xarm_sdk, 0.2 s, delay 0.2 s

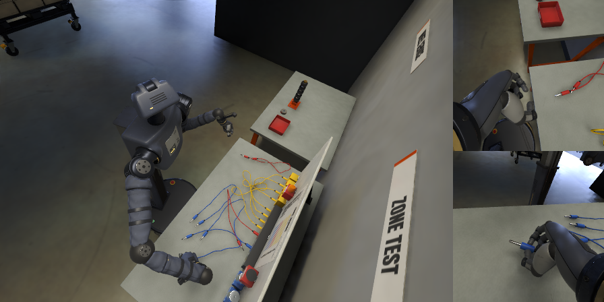R 347 -481 30, -31 -27 -91, -63 78 -2, 3, tips 18 33 106, 18 58 108, 7 44 63, -10 41 57, -22 41 52. L 364 375 138, 44 -42 -79, -9 -90 43, 14, tips 17 -27 107, 17 -67 108, 6 -44 74, -10 -40 66, -21 -39 59. Base. Camera 482 -579 1311, -8 57 -82, 95 29 11
right.set_servo_cartesian([346.9, -480.6, 29.9, -178.6, -24.2, -141.7])
right.set_gripper_position(23)
right.move_thumb(17.7, 33.5, 106.1)
right.move_index(18.2, 58.0, 108.1)
right.move_middle(6.8, 44.1, 63.1)
right.move_ring(-9.7, 40.8, 57.0)
right.move_little(-21.6, 40.9, 51.8)
left.set_servo_cartesian([364.5, 374.7, 137.9, 151.4, -25.8, 7.7])
left.set_gripper_position(122)
left.move_thumb(17.1, -26.6, 106.8)
left.move_index(17.3, -67.2, 107.6)
left.move_middle(6.2, -43.7, 74.0)
left.move_ring(-9.9, -40.0, 65.9)
left.move_little(-21.0, -39.2, 59.4)
base.move(0.0, 0.0, 0.0)

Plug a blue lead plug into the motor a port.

right.set_servo_cartesian([309.6, -525.6, 78.3, -173.8, -26.2, -169.0])
right.set_gripper_position(0)
right.move_thumb(18.7, 43.9, 100.5)
right.move_index(20.3, 46.1, 101.9)
right.move_middle(6.8, 44.8, 62.6)
right.move_ring(-10.6, 43.2, 55.6)
right.move_little(-21.1, 40.7, 51.8)
left.set_servo_cartesian([364.1, 374.5, 138.2, 151.4, -25.8, 7.7])
left.move_thumb(17.0, -26.3, 106.1)
left.move_index(17.3, -66.8, 108.2)
left.move_middle(6.2, -43.8, 74.2)
left.move_ring(-10.0, -40.5, 65.8)
left.move_little(-21.4, -39.1, 58.8)
